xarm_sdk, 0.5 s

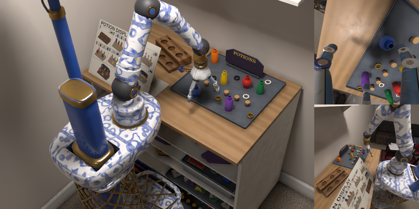R 397 -133 112, 1 0 -100, 100 -3 1, 142, tips 0 -82 146, 71 41 147, -71 41 147. Base. Camera -718 -935 1409, 50 49 -71, 65 -76 -7
arm.set_servo_cartesian([397.2, -133.2, 111.8, 179.4, -0.2, 88.1])
arm.set_gripper_position(850)
arm.move_thumb(0.0, -82.4, 146.4)
arm.move_index(70.9, 41.1, 146.7)
arm.move_middle(-71.2, 41.2, 146.7)
base.move(0.0, 0.0, 0.0)

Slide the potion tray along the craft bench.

arm.set_servo_cartesian([375.9, -173.1, 106.0, 179.5, 0.1, 90.1])
arm.move_thumb(0.0, -81.5, 146.4)
arm.move_index(70.9, 40.5, 146.9)
arm.move_middle(-70.9, 40.8, 146.8)
base.move(0.0, -0.1, 0.0)
